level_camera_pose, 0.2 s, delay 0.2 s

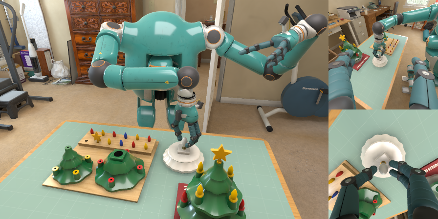R 77 464 627, 2 100 0, 71 -1 -71, 26, tips 0 -22 146, 12 21 146, -12 21 147. L 313 189 729, -88 40 -26, -27 4 96, 126, tips 0 75 145, 12 -74 147, -12 -74 147. Base. Camera 553, 0 48 88, 100 -1 0
R519616407502600500571499429026t500500500i500500500m500500500 L578547432412540474473504596126t500500500i500500500m500500500 B500500500

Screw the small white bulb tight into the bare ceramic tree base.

R519616407502600500600498504026t500501500
